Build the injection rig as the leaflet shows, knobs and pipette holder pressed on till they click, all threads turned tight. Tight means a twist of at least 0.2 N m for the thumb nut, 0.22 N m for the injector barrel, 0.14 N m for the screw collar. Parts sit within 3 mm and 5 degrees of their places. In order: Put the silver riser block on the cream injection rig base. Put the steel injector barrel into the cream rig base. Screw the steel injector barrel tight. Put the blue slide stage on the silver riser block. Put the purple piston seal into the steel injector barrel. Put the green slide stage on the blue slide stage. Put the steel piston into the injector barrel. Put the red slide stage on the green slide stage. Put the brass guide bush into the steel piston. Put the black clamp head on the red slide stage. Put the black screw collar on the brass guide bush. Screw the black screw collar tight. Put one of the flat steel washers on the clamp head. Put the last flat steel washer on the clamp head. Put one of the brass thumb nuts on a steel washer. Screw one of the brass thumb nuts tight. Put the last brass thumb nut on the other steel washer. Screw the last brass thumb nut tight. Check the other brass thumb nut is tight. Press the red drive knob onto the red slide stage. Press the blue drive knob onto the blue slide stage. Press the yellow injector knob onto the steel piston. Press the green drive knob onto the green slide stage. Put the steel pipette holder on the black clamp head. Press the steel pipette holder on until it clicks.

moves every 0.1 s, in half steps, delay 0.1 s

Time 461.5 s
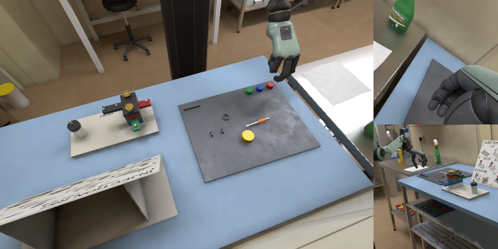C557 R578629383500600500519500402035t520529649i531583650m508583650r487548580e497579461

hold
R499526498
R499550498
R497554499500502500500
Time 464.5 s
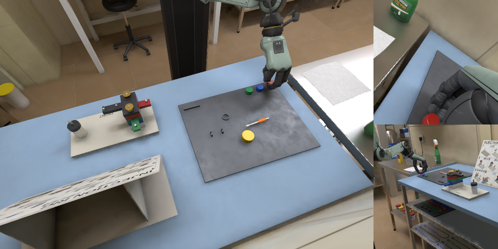C557 R575637382500600500519500402018t520537648i530574650m507573650r487550570e495579463

R421452477500498500500
R409458473
R402464474500498500500i500495498r500501499
R402468472
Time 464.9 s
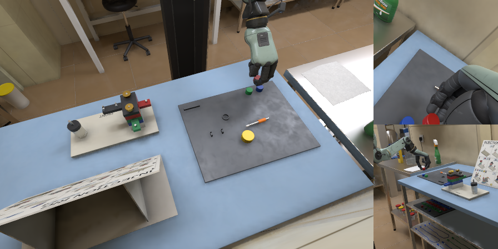C557 R555628377501600500521500402018t519537648i531574650m507573650r487551568e486580469

R402470472501498502500
R402472472
R401474470499498503500
R399476471
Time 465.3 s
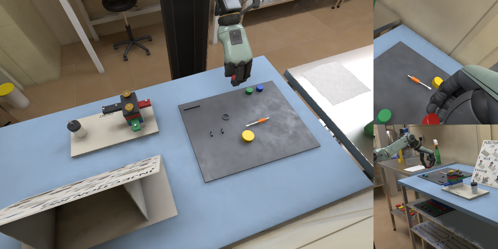C557 R533621370501600500523500403018t519537648i531574649m507573650r487551568e483580474

R400478472500498500500
R399478471
R399478471499498503500
R399480471
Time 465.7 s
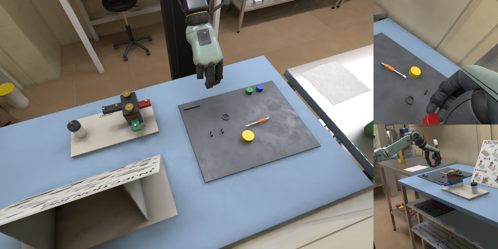C557 R510616364501600500525499403018t519537648i531574649m507573650r487551568e484580474

R399482471
R398484469501498502500
R398484469
R399486471501498502500
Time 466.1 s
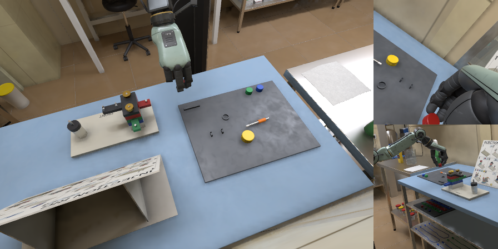C557 R487612357501600500526499403018t519537648i531574649m507573650r487551568e484580467

R404490473
R411494474
R426500479501498502500
R446508484
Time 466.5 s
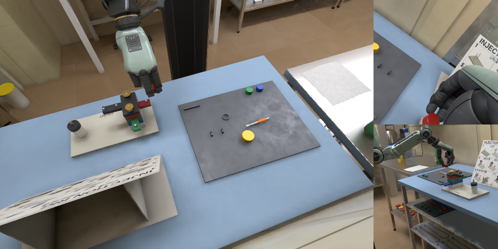C557 R467611351501600500528500404018t519537648i531574649m507573650r487551568e480579457

R466508490
R486504497
hold
hold
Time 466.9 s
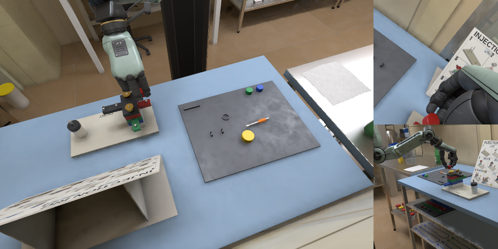C557 R463612350501600500528500404018t519537648i531574649m507573650r487551568e479579455

hold
R500514500t502509498i498495499m500495498
R500528500
R500530500
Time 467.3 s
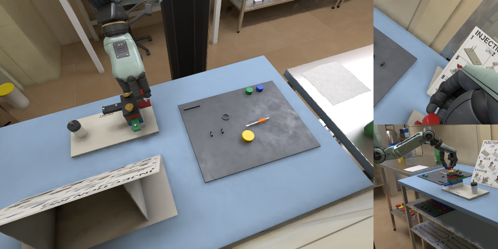C557 R463615350500600500528500404018t520537648i530574650m508573650r487551568e479579456

R500526500
R500518500
R500512500
R500510500
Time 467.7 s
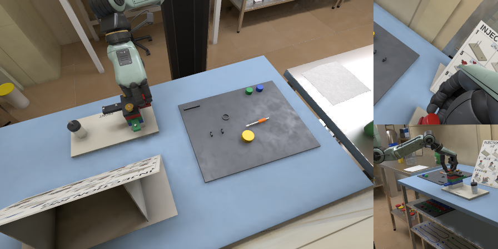C557 R463620350500600500528500404018t520537648i530574650m508573650r487551568e479579457

R500510500
hold
hold
hold
R500508500t501518495i499490497m500492497r500500501
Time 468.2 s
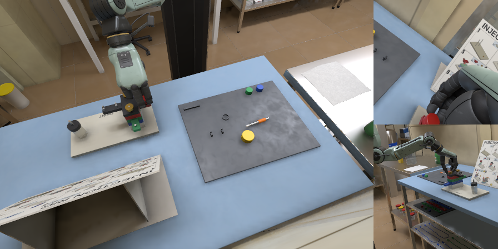C557 R463621350500600500528500404018t520537648i530574650m508573650r487551568e479579457

R500516500t502530489i498484495m500487494
R500518500t503535486i498482493m500484492
R500522500t503536485i497481493m499484492
Rr500500499
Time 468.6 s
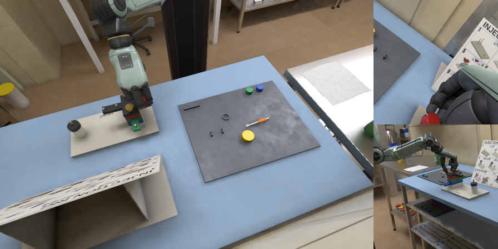C557 R463623350500600499528499404015t520538648i531573649m509572649r487551568e479579457

Rt504536485i497483494
hold
hold
R500510500
R500502500
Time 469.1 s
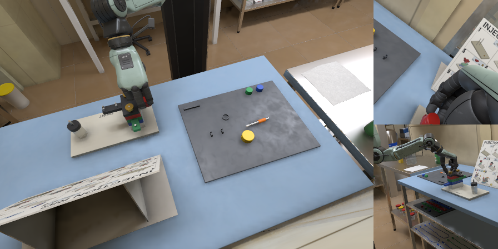C557 R463623350500600500528499404015t520538648i531573650m507572649r487551567e479579457

R500496500
R500492500
R500492500
R500492500
hold
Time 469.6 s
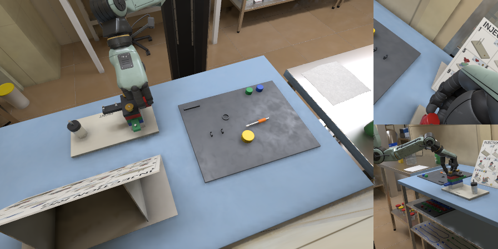C557 R463622350500600500528500404015t520538648i531573650m507572649r487551567e479579457

hold
Rt502518494i498490497m500491496
Rt500501500i500500501m500499500
R500492500t500499500i500501500m500501500
hold
Rt500501499i500501499m500501499
Rt500500499m500502500
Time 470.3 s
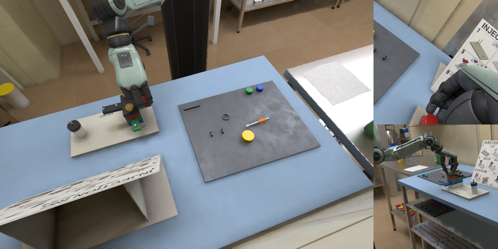C557 R463621350500600500528500404019t520536649i531575650m507573649r487551567e479579457

Rt500496500i500505500m500505500r500500501
Rt500494500i500506500m500507500r500498506
Rr500499506
Rt500498501i499502500m501503501r500499506
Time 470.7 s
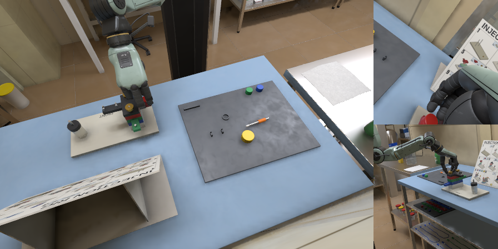C557 R463621350500600500528500404029t520532648i531580650m507579649r487550571e479579457

Rr500499506
R500498500t500501500r500499505
Rr500499504
R500498500
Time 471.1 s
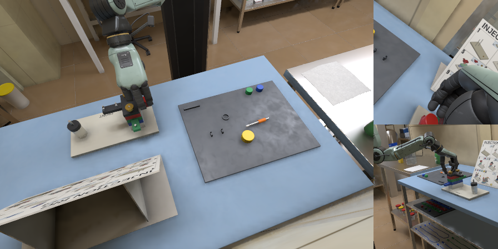C557 R463621350500600500528500404031t520531649i530582650m508581650r487549578e479579457

hold
hold
R507480501t500498500i500502500m500502500
R518462506
R547466513500502500500
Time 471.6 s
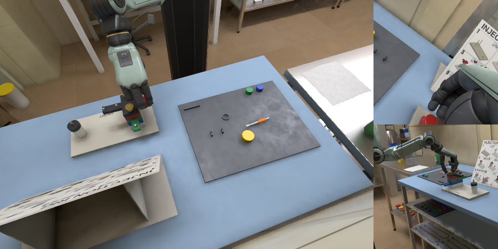C557 R464618350500600500528500404033t520530648i530582650m508582650r487548579e480579457

R578480522t500499500
R596490527500502500500
R601494529
R601498529500502500500
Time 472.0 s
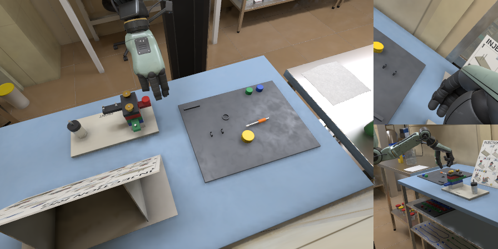C557 R481614355500600500526500403035t520529648i530583650m508583650r487548579e484580466

R600502528
R600504528499502498500
R601504529
R601506529501502497500
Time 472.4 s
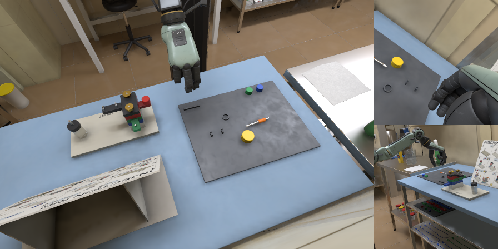C557 R504614362499600500524500403035t520529648i530583650m508583650r487548579e484580473

R601506529
R600510528499502498500
R600512528499502498500
R600512528502502499500
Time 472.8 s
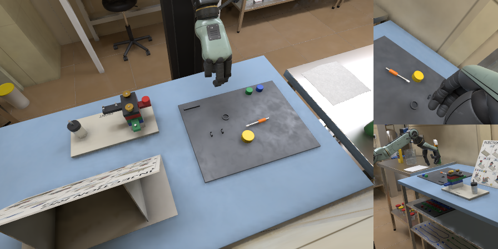C557 R527616368499600499522500402035t520529648i530583650m508583650r487548579e483580473

R600516528
R600518528501502497500
R598522528
R591526527499502498500
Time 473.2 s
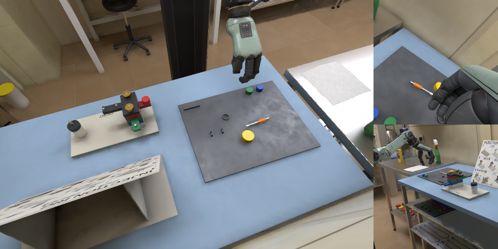C557 R549620375499600500520500402035t520529648i530583650m508583650r487548579e487580468

R581530523
R562534518
R541538511
R519524505
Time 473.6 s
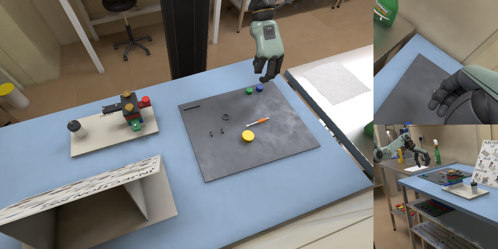C557 R566627379499600500519500402035t520529648i530583650m508583650r487548579e491579464

hold
R498500501
hold
R500504500
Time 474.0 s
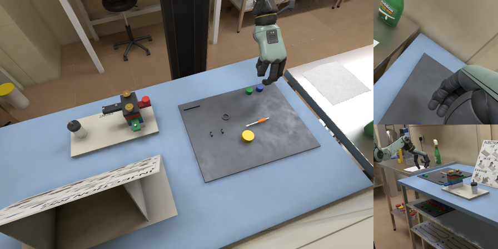C557 R567629380500600500520500402035t520529648i530583650m508583650r487548579e492579464

R500524500500502500500
R498546501
R498552501
R498548501
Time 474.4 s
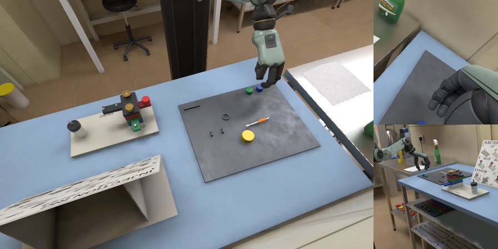C557 R567636380500600500519500402035t520529648i530583650m508583650r487548579e491579464

R498538501
R500528500
R500516500
hold
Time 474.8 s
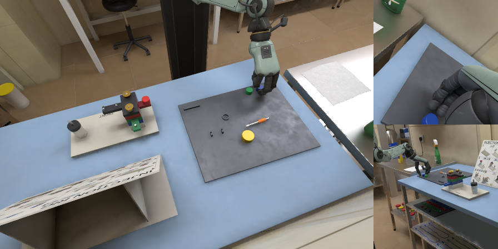C557 R567644380500600500519500402035t520529648i530583650m508583650r487548579e491579464

hold
hold
Rt500503500i500496500m500496500
Rt500504500i500495500m500494500
Rt500504500i500495500m500494500
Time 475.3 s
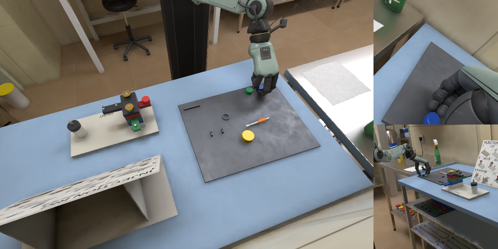C557 R567644380500600500519500402031t520531648i530582650m508581650r487548579e491579465

Rt500504500i500495500m500494499
Ri500495500m500494499
Rt500503500i500495500m500494500
Rt500499500i500495500m500501500
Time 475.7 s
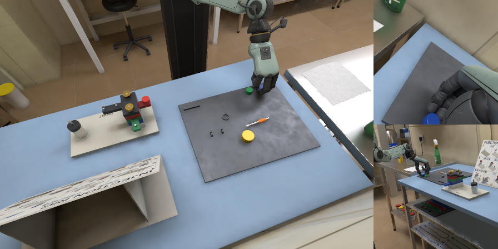C557 R567644380500600500519500402021t520534649i530575650m508574650r487548579e491579465

Ri500494500m500501500
Rt500503499i500499499m500498499
Rt500508499i500498499m500495499r500500498
Rt500507499i500500499m500496499r500500496
